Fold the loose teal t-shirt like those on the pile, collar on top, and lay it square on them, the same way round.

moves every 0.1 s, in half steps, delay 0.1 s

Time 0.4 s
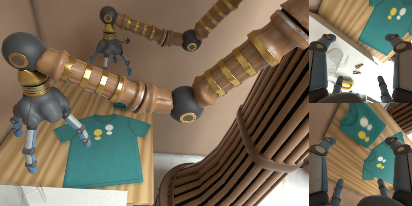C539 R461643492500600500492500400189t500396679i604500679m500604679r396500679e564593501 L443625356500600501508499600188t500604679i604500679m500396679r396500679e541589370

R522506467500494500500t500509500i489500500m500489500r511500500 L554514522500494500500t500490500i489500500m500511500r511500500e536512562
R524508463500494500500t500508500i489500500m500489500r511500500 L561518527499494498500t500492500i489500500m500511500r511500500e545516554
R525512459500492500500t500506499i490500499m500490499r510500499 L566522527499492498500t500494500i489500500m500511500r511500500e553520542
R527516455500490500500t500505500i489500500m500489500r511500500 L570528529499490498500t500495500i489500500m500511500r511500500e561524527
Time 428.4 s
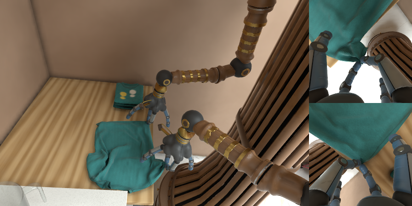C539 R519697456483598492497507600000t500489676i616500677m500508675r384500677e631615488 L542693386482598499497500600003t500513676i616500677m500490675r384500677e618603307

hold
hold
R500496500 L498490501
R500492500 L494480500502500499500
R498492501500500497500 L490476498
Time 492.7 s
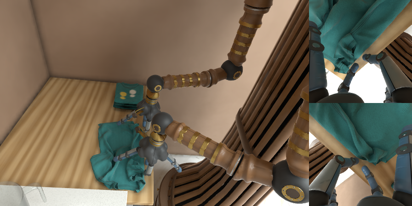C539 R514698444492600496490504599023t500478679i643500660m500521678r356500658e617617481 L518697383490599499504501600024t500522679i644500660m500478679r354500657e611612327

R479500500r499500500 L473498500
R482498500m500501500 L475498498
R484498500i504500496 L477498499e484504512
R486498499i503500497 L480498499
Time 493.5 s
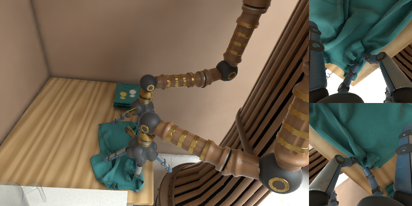C539 R506698444492600496490504599026t500478679i642500662m500523679r354500658e610617479 L508697382490599499504501600024t500522679i644500660m500478679r354500657e606614334

R487498501i503500497 L483498499
R490498501i503500497 L484498500
R492498499i503500497 L487498498
R492498499i503500497 L487498498
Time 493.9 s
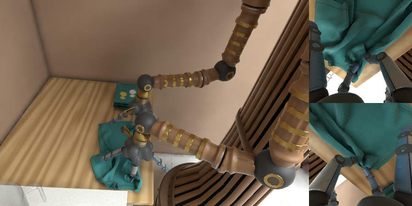C539 R503698443492600495490504599026t500478679i640500663m500523679r354500658e608617478 L504697382490599499504501600024t500522679i644500660m500478679r354500657e604615337

R492498499i503500497 L489498499
R493500501i503500497 L490498501
Ri504500496
hold
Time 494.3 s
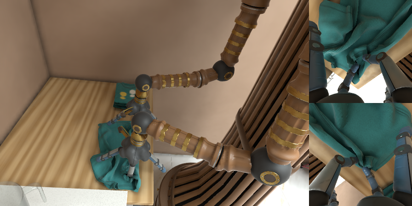C539 R501698443492600496491504599026t500478679i637500665m500523679r354500658e606617477 L501697381490599499504501600024t500522679i644500660m500478679r354500657e603616339

Ri506500495
hold
hold
Ri505500496
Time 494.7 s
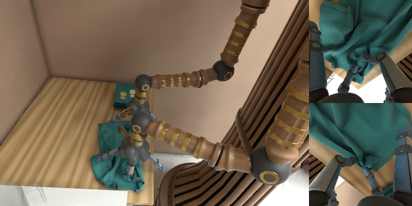C539 R501698443491600495491504599026t500478679i639500664m500523679r354500658e606617477 L501697381489599499504501600024t500522679i644500660m500478679r354500657e603616339

Ri505500496
R501494502i505500496 L500496500
R501492502i505500496 L497494500
R501490502 L494494500
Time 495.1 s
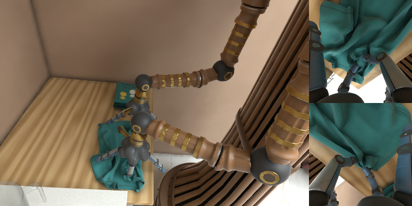C539 R501697443491600495491504599026t500478679i643500660m500523679r354500658e606617477 L501697381489599499504501600024t500522679i644500660m500478679r354500657e603616339

R501490502 L493494498
R500490500 L492494499
R500492500502500499500i502500498 L489496499502500499500
R498494501 L486496499500500497500
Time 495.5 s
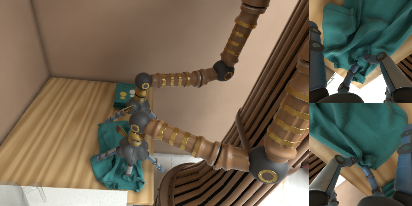C539 R500695443491600496491504599026t500478679i644500659m500523679r354500658e606617477 L499696381490599499504501600024t500522679i644500660m500478679r354500657e602616342

R496496501500498497500 L486498499500500494500
R491498502499500496500i503500497 L482498500500500494500
R487498503499500496500 L480498499500500494500
R486496502502500496500 L480498499499500493500
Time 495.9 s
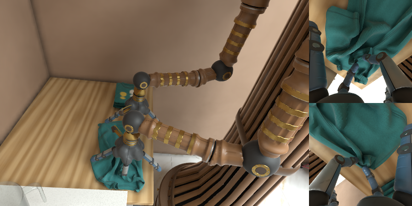C539 R499695444494600496490504599026t500478679i644500660m500523679r354500658e602617476 L495696381494600500504500600024t500522679i644500660m500478679r354500657e597617349

R484496500502500496500 L479498497
R483498502500500497500 L480496499499500496500
R484498503 L482496500
R486498502 L482498500
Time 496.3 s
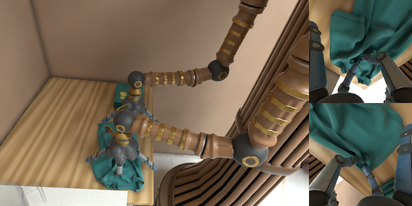C539 R495695444497600496490503599026t500478679i644500660m500523679r354500658e597616475 L490695380498600500504500600024t500522679i644500660m500478679r354500657e593617357

R486498502500500500500 L482498497
R486498502 L482496497
R487498501 L483496499
R487498501 L484496500
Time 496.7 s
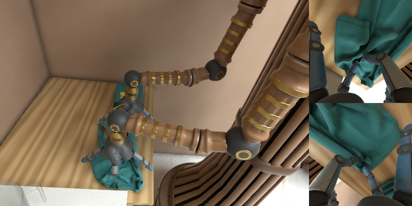C539 R491695444497600496490503599026t500478679i644500660m500523679r354500658e594616474 L486695380498600500504500600024t500522679i644500660m500478679r354500657e589617361

R487498501 L486498499
R490498501 L489498499
R493498501 L492498499
L496498498500500500500
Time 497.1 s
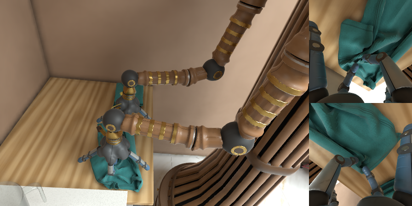C539 R489694444497600496490503599026t500477679i644500660m500523679r354500658e591615473 L483695380498600500504500600024t500522679i644500660m500478679r354500657e587617365

R500498500
hold
hold
R503500500 L501494502
R503502500 L501492502
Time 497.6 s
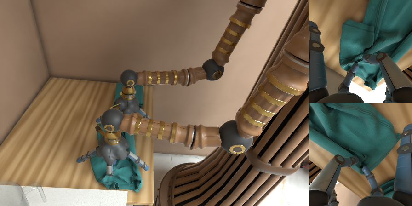C539 R488694444497600496490503599026t500477679i644500660m500523679r354500658e591615473 L482695379498600500504500600024t500522679i644500660m500478679r354500657e587617365

R504504502 L501490502
R506504500 L501490502
R506504500 L501488502
R506504500 L501488502
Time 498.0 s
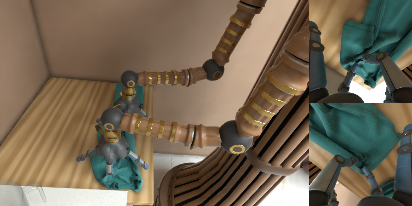C539 R489695444497600496490503599026t500478679i644500660m500523679r354500658e592615473 L482693380498600500504500600024t500522679i644500660m500478679r354500657e587617365

R508504501 L501488502
R511502501 L500488503
R511500501 L498486501
R514500501 L498486501t500502499m500498500
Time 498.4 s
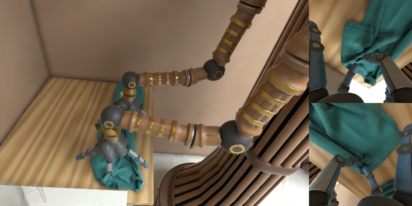C539 R490696444497600496490503599026t500478679i644500660m500523679r354500658e593616473 L481691380498600500504500600024t500522679i644500660m500478679r354500657e586616365

R516500500 L498486501500496500500
R516500500 L495488504500492503500t500502500m500498500
R518500500 L491488505500488503500t500503500m500496500
R520500501 L488486505501486502500t500503500
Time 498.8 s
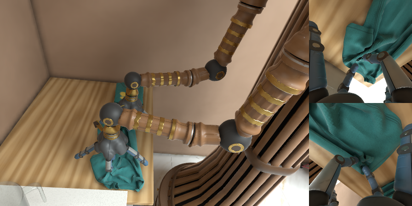C539 R493697444497600496490503599026t500478679i644500660m500523679r354500658e596616474 L480688380497600500500500600028t500524679i644500660m500476679r354500657e586616366

R520500501 L484486506501486502500t500505500m500494500
R518500500 L480486507501486504500t500503500m500497500
R518500500 L477486510501486504500t500506500m500494500
R518500500 L477488507501486502500t500503500m500497500e479492534
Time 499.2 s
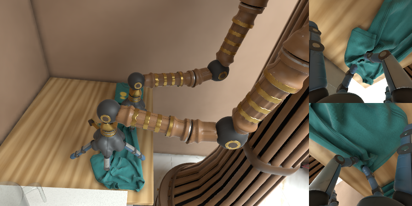C539 R497697444497600496490503599026t500478679i644500660m500523679r354500658e600617475 L476685382495600501489499599038t500529679i644500660m500471679r354500657e583616370

R518500500 L477490507501486502500t500506500m500493500e478492535
R516500500 L480492510501488504500t500503500m500497500
R516500500 L480494507500490503500t500505500m500494500
R516500500 L484496506500492503500
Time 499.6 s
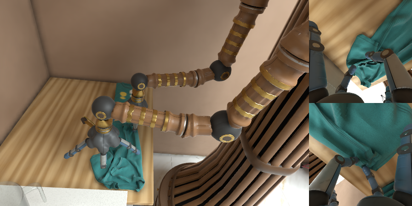C539 R500697444497600496490503599026t500478679i644500660m500523679r354500658e603617476 L470684384494600501479497598049t500534679i644500660m500466678r354500657e579614376

R516500500 L485498508
R516500500 L487500506500498500500
R516500500 L487500506
R513500499 L488498505
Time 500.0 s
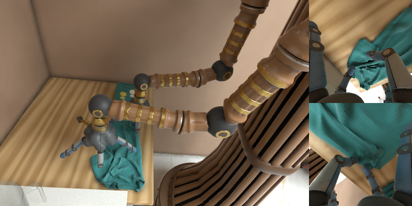C539 R504697444497600496490503599026t500478679i644500660m500523679r354500658e606617477 L467684385494600501476497597055t500537679i644500660m500462679r354500657e575613379

R513500499 L490500504
R513500499 L491502505
R513500499 L491502505
R510500499 L493502504
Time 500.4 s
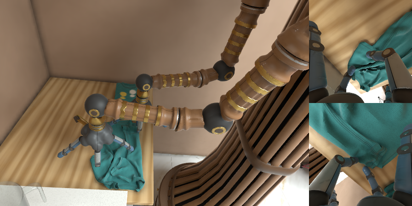C539 R506697444497600496490503599026t500478679i644500660m500523679r354500658e608617478 L464684386494600501476497597055t500537679i644500660m500462679r354500657e573612382

R510500499 L495502504
R508500501 L495502504
R506500500
hold
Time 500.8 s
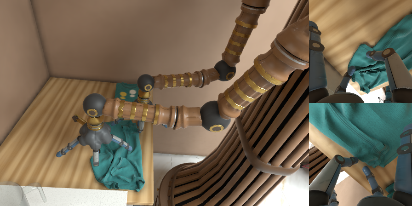C539 R507698444497600496490503599026t500478679i644500660m500523679r354500658e609617478 L462685387494600501476497597055t500537679i644500660m500462679r354500657e571611383

hold
R503490500
R502482499 L502498499502498499500
R502476499 L502500499500496497500
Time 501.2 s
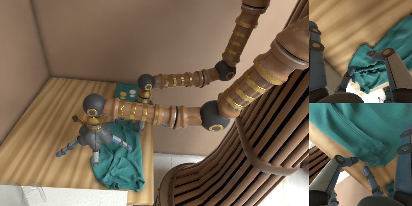C539 R508696444497600496490503599026t500478679i644500660m500523679r354500658e609617478 L462685387494600502476497597055t500537679i644500660m500462679r354500657e571611383

R500476500 L502500499499496496500
R497474500 L503500500500496494500
R496476498500498500500t500499500m500501500 L502500499502496496500
R496478498 L502502499502496496500
